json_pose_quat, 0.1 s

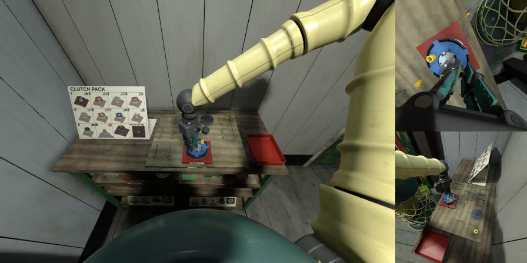R 532 -15 914, 0 0 -100, -62 78 0, 12. Base. Head -5 45. Camera 132 -8 1395, 71 -7 -71, -9 -100 0
{"arm": {"position": [0.532, -0.015, 0.914], "rotation": [0.001, -0.330, 0.944, 0.000], "gripper": 0.012}, "base": [0.000, 0.000, 0.000], "head": [-0.094, 0.783]}

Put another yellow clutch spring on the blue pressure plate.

{"arm": {"position": [0.531, -0.015, 0.914], "rotation": [0.001, -0.330, 0.944, 0.001], "gripper": 0.008}}
